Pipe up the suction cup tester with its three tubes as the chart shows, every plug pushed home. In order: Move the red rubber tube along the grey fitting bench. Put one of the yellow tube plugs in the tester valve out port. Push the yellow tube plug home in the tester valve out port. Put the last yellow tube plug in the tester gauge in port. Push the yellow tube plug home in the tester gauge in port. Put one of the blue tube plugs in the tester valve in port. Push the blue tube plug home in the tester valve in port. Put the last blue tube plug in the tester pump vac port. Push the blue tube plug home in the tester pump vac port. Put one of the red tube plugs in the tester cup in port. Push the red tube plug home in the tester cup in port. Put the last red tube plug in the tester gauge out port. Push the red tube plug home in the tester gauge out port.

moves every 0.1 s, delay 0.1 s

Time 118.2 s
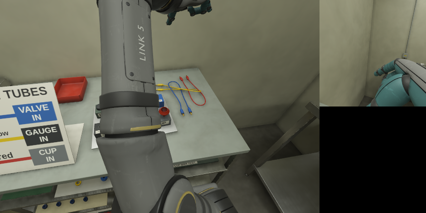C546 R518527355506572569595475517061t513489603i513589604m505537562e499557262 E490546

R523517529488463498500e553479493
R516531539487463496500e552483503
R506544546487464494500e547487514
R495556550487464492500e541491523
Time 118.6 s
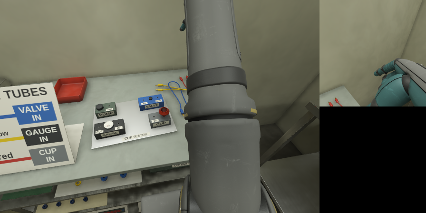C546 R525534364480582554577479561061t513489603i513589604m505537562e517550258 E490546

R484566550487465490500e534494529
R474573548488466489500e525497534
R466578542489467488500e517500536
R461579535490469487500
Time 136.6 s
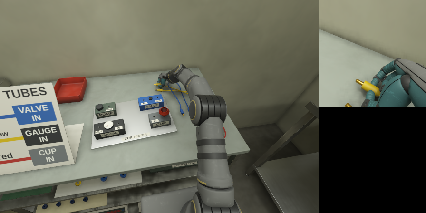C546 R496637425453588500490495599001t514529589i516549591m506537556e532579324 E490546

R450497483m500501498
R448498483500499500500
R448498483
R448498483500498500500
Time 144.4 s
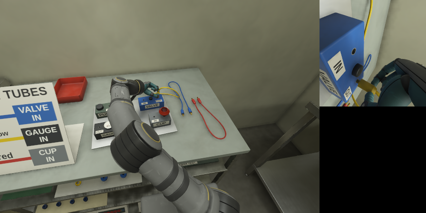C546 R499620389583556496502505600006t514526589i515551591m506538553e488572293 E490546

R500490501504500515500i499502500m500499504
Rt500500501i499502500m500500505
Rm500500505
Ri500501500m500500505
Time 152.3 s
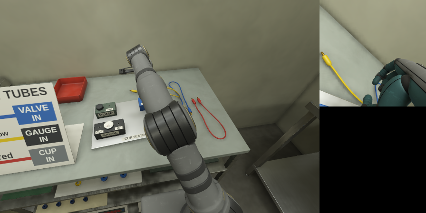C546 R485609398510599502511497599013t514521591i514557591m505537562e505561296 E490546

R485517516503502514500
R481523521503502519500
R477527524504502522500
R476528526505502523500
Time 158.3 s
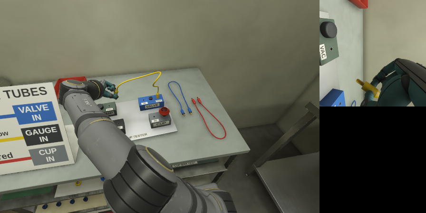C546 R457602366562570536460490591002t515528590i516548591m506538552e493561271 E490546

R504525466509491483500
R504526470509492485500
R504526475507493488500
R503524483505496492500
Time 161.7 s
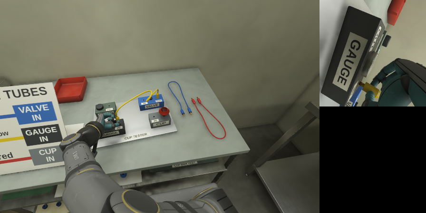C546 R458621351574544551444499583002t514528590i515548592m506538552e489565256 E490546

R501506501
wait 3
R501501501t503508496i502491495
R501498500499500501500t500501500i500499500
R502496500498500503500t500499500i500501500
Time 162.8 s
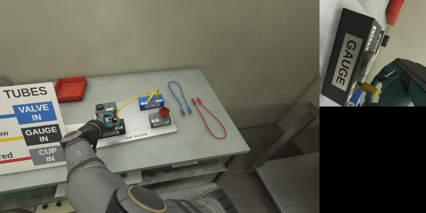C546 R458621350571551549444499583006t513525590i515550592m506538552e492563257 E490546

R501485502488500517500t500499500i499504500m500499502
R501490501492500512500t500501501m500499505
Rt501501501m500498506
Rt501501501m500499506
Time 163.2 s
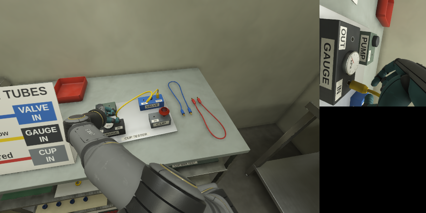C546 R457616350560569540444500583009t513523590i515554591m506537555e501555262 E490546

Rm500500505
hold
hold
hold
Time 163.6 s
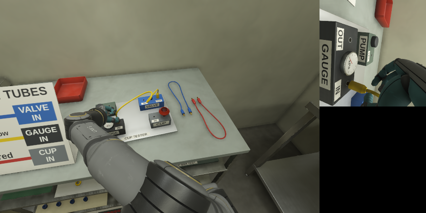C546 R457616350559570540444500583008t514524591i515555591m506536561e502555262 E490546

Rm500500501
R501500501
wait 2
R502500501t500504500i500495500
R503500500
Rt500504500i500495500
Ri500495500
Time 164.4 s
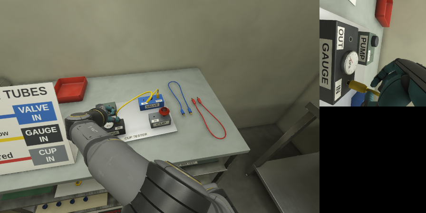C546 R458616350559570540444500583003t514528591i515551592m506536562e502555262 E490546

R501500501499500500500i500495500
R501500501t500502500i500495500
Rt501503500i501495500
Rt501504500i501495499
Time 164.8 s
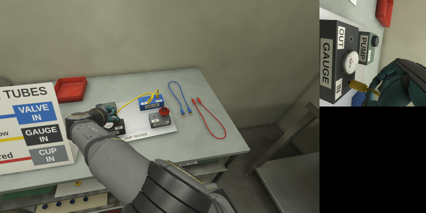C546 R458616350559571539444500583000t514529591i516545592m506536562e502555262 E490546

Ri501495498
Rt501504498i501495497
R501503501t502513493i503487491m500500498
R501505501t503520487i504481484m500500497
R501507501t504522485i505480482
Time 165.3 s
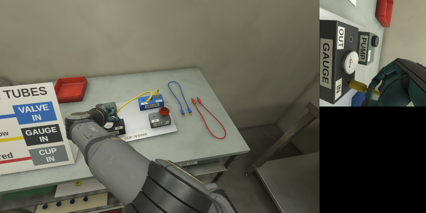C546 R458616350559571539444500583000t514530591i516544592m506536562e502555262 E490546

R501508501m500500497
R500509501i505480484
R500510501m500500497
R500512501t503520487
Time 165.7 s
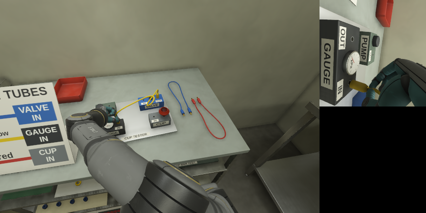C546 R457617351559571540444500583000t515531589i516544591m506537560e501555263 E490546

R501514502m500500497
R502514502
R503514502i505481485m500500498
Rm500500498
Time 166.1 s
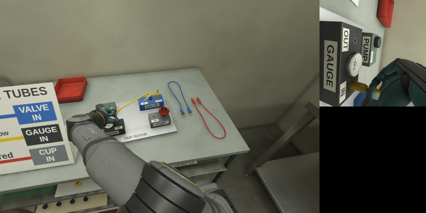C546 R457619351558571540444499583000t515531589i516543590m506538557e500556263 E490546

Rt503520488m500500498
Rt503520489m500500498
Ri504481487m500500498
Rm500500498
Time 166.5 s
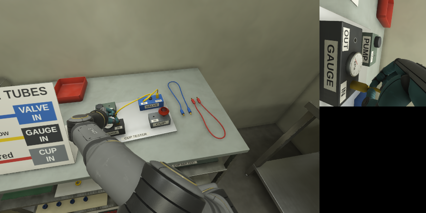C546 R457619351558571540444499583000t515532588i516544590m506538554e500556263 E490546

hold
hold
R499508500
R496502498t502515493i503486491m500499501
R490492498499500500500t500503499i500499498m500499505
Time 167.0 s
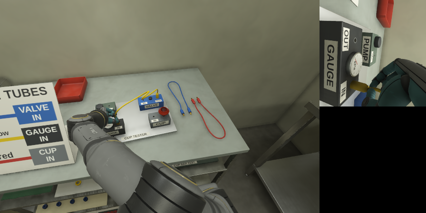C546 R457619351558571540444499583000t515531588i516544590m506538553e500556263 E490546

R483480500499500502500t500492502i499511501m500499509
R477468509498500505500t499490503i498514501
R474463519497500508500t499490501
R480468533495499510500t500495500i499505500
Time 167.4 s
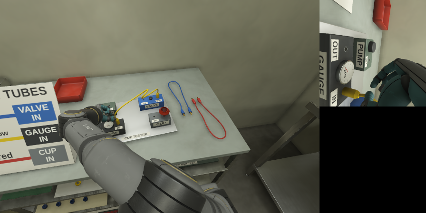C546 R452613350556573539444499583006t515525591i515552591m506536561e500556264 E490546

R487474543494499513500t500499499i500501500
R501479550494498514500
R513483553494498514500
R525486553493497513500
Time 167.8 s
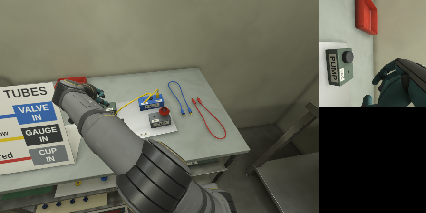C546 R446604363546582533444498583013t514521590i514557592m506537562e498557273 E490546

R533489553493497513500
R540491549493496513500
R545492544493495512500
R550494536492493512500
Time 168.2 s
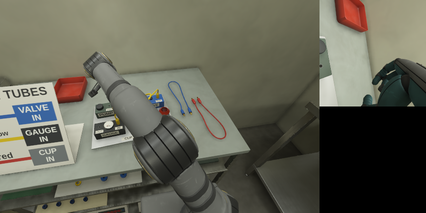C546 R456600381531591527441496581013t514521590i514557592m506537562e503557284 E490546

R555496529492491511500
R560498522492490511500
R563499517492489510500
R564500515491488510500
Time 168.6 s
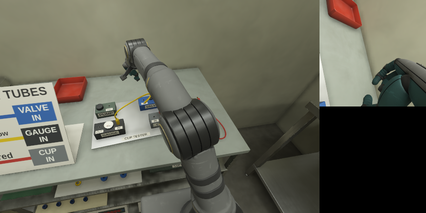C546 R473598392516597520435495575013t514521590i514557592m506537562e514555292 E490546

R564501514491487509500
R562504511490487509500e520510526
R559507506489487509500
R554512499488486509500
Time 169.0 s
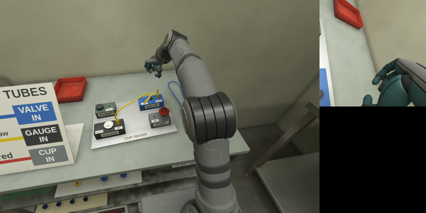C546 R495599397503599511425495565013t514521590i514557592m506537562e523556299 E490546

R550516493487485509500
R547520488486484508500
R543523484485484508500
R541526483484484507500
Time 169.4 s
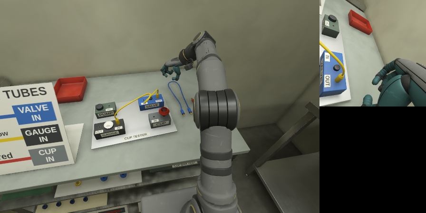C546 R512604394491599495415495552013t514521590i514557592m506537562e530561308 E490546

R539528482484485506500
R533533482483486505500
R525538483483487505500
R514542485483489504500
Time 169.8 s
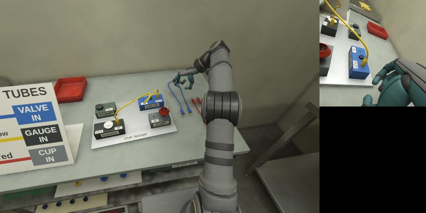C546 R526613388487596474407496536013t514521590i514557592m506537562e538571318 E490546

R507541487485492503500
R502534490488495502500
R499524493492497501500
R499513496496498501500
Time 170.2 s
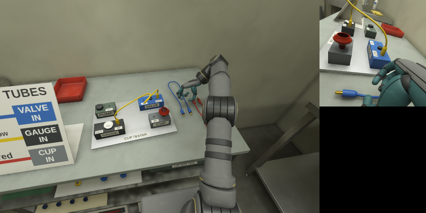C546 R530627382486588455403498526013t514521590i514557592m506537562e542581324 E490546

hold
R500501500
hold
hold
hold
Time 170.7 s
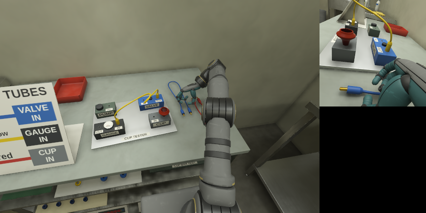C546 R530631381486587452403498524013t514521590i514557592m506537562e542583325 E490546

hold
R500499500
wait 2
R498502496501502500500
R496506491502504499500
R494511484503507499500
R492514480503509499500
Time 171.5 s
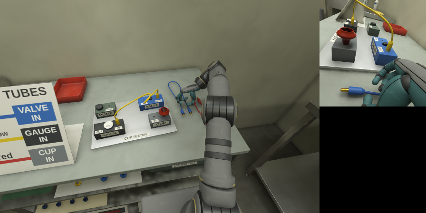C546 R528633379485588454404498528013t514521590i514557592m506537562e540577322 E490546

R494515482503508500500
R495515488502505500500e492486490
R498512494
R499509498
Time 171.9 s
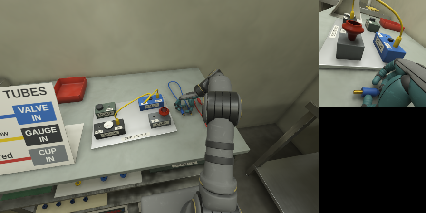C546 R526638374482589458406497535013t514521590i514557592m506537562e538571318 E490546

R500505500
R501503501500500500500
hold
Rm499500501
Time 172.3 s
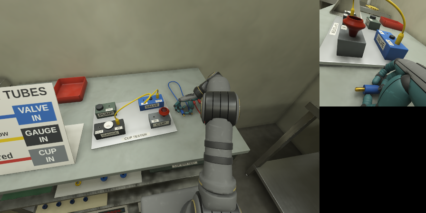C546 R526639374482589458406497535013t514521590i514557592m506537562e538571318 E490546

hold
R500500500t500503500i500497500
Rt500505500i500495500
Ri500495500
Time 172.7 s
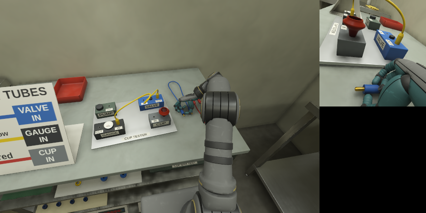C546 R526639374482589458406497535011t514523590i514556592m505537562e538571318 E490546

Ri501495500
Rt500498500i500499499
Rt500504497i501493496m500500499
Rt501511494i502488492m501500497
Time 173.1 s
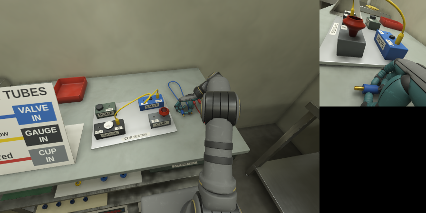C546 R526639374482589458406497535007t514525590i515552591m505536562e538571318 E490546

Rt502516492i503485491
R500499500t502514494i503488494m500500497
R500494500t502515494i503487494m500500497
R500488501501501499500t502515493i503486493
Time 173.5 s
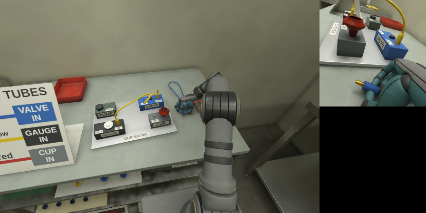C546 R526639374482589458406497535002t515528589i515549590m505536558e538571318 E490546

R501478504504502498500t502516492i503485492m500500497
R502471508507503497500t502516491
R503465513511504496500
R503462517514505495500i503485491m500500498
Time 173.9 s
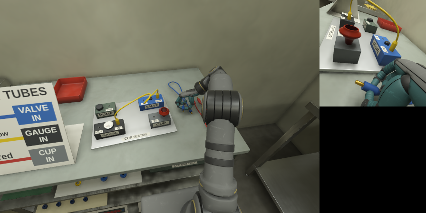C546 R527632376483591463407498537002t515528590i516549591m505536555e537568315 E490546

R503462520517506493500
R502464521518507492500
R498468521518509492500m500501499
R493472520518510492500
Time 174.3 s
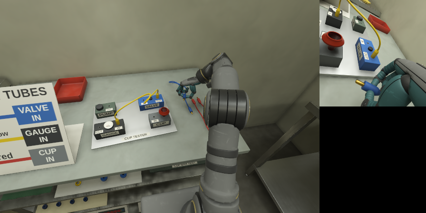C546 R528619383489598484410497544002t515528590i515549591m505537554e536562309 E490546

R487477517517512491500
R481481515516513491500
R476484514514515491500
R474486513513515491500
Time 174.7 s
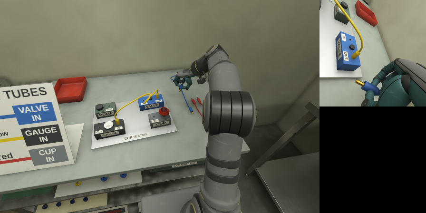C546 R522611391500600507418496558002t515528590i515549591m505537553e531555299 E490546

R473487513513516490500
R473488513513515489500
R473487513513515489500
R473487513512515488500
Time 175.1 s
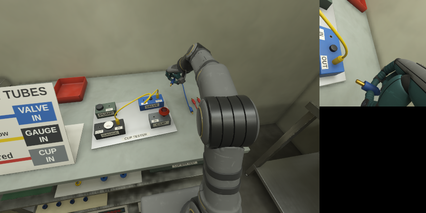C546 R514607395514597519429496570002t515528590i515549591m505537553e528552293 E490546

R473488512511516488500
R472490510510516488500
R473494506510516488500
R473497502510517489500
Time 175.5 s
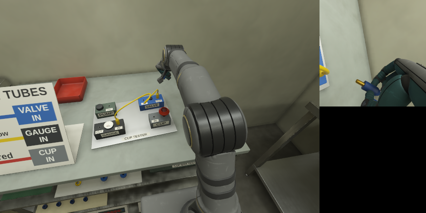C546 R505603399532591527443496582002t515529590i515549591m505537553e522552290 E490546

R474501497509518489500e461510491
R474503492508519489500
R474505489507519489500
R474506487507519489500
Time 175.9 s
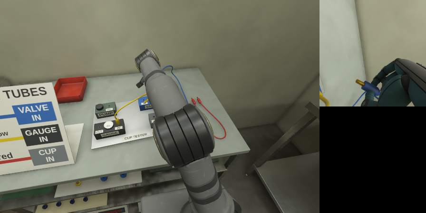C546 R496603398549583527461494592002t515529590i515549591m505537553e509555288 E490546

R474508487507519489500
R475511486506519488500
R478515485505518487500
R483520483504517486500
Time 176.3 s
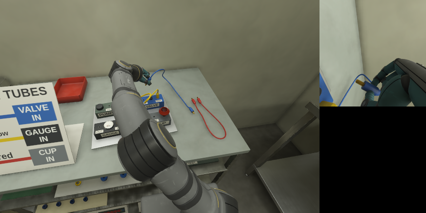C546 R488605393566573520482490598002t515529590i515549591m505537553e494563285 E490546

R488524483502514487500
R493526484501511488500
R497523489500507492500
R499518493500505495500
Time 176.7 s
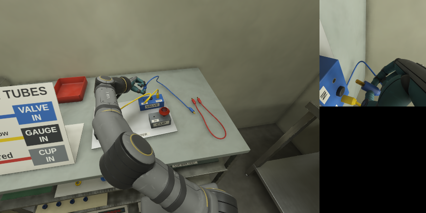C546 R484613387579561510496489599002t515529590i515549591m505537553e484573285 E490546

R500510497
R501504499500501499500
R501501500
hold
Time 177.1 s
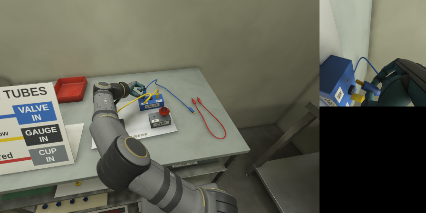C546 R484617385581559508499489599002t515529590i515549591m505537553e481577286 E490546

hold
R501500500500500498500
R501501501501500495500
R502502501501500491500
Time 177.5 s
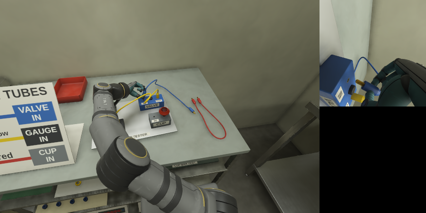C546 R484617385582556508498488599002t515529590i515549591m505537553e481578285 E490546

R502503501502499489500
R502503500502499489500
R502503500502500491500
R502502500501500494500
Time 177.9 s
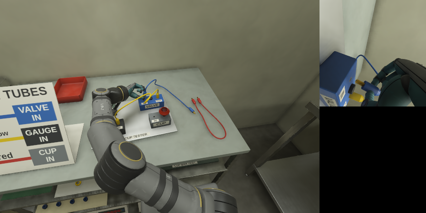C546 R484618385589545510496486599002t515529590i515549591m505537553e478582285 E490546

hold
hold
hold
R501501500
R501503500
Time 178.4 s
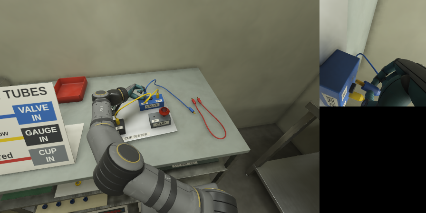C546 R484618385590543510496486599002t515529590i515549591m505537553e478583285 E490546

R500505500
R500505500
R498504500
R497502499
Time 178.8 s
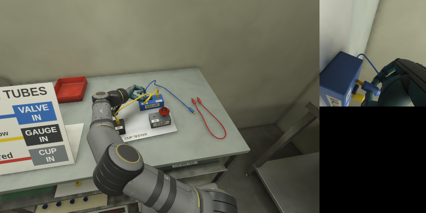C546 R484620385590543510496486599002t515529590i515549591m505537553e477583285 E490546

R495501499
R495500498
hold
R498501499
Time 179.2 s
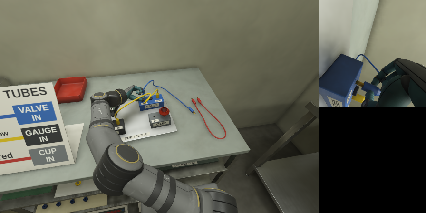C546 R482620385590543510496486599002t514529590i515549591m505537553e477584285 E490546

R500502500
hold
hold
hold
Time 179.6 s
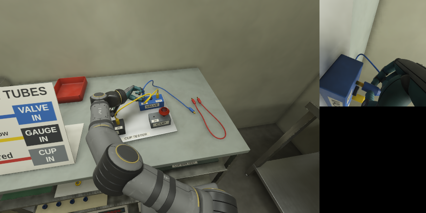C546 R482620385590543510496486599002t514529590i515549591m505537553e477584285 E490546

R501503500
R501504500
R501506501
R500508501
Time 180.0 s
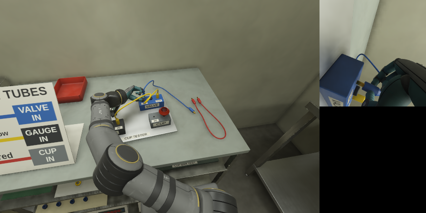C546 R483620385590543510496486599002t514529590i515549591m505537553e477584285 E490546

R500507501
R500507500
hold
hold
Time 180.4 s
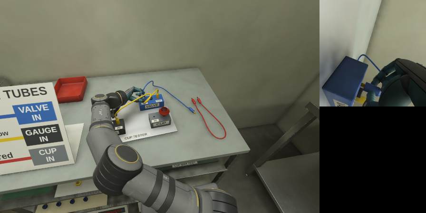C546 R483622385590543510496486599001t513529589i515549591m505537553e477585286 E490546

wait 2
R501500500t503509496i502491495
R501498500499500501500t500501500i500499500
R501497500499500503500t500499500i500501500
R501495501498499506500t500498500
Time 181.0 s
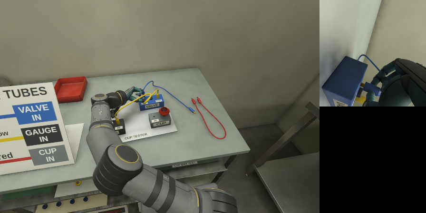C546 R483622385589544510496486599003t513528590i515550592m505537553e477585285 E490546

R501493501496499509500t500498499i500501499
R500490501494498512500t500498499i500502499
R500489501493499514500t499498500
R500488501492499515500
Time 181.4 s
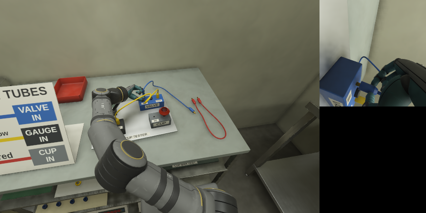C546 R482620385584554509496491599007t513526589i515552591m505537553e479580286 E490546

R500489501492499516500t501500501i500501501m500499504
R500490501493499515500t502500501m500500505
R500493501496500510500i499501501m500500505
R501496501498500505500m500500505
